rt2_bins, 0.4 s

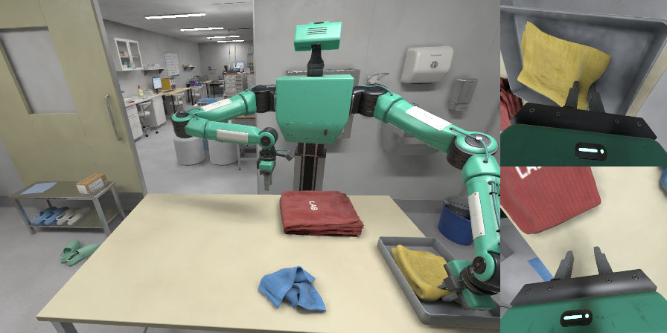R 384 -136 200, 0 1 -100, 100 4 0, 41. L 603 455 38, -41 -11 -91, 88 21 -42, 19. Base. Camera 1206 69 679, -86 -30 -42, -31 95 -4

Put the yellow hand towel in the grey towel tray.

0 128 128 128 128 128 128 161 129 128 125 128 129 129 219 128 128 128
